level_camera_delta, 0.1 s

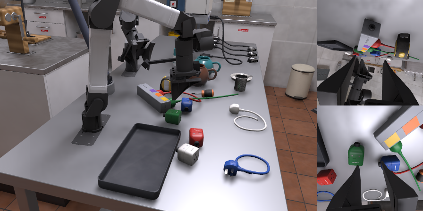R 63 396 889, 11 99 3, -1 -3 100, 48. L -61 382 1113, 44 63 -64, 80 4 60, 60. Camera 488, 1 45 90, 100 -3 0

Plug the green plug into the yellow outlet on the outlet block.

R497507477499520509500 L495497511497502500500
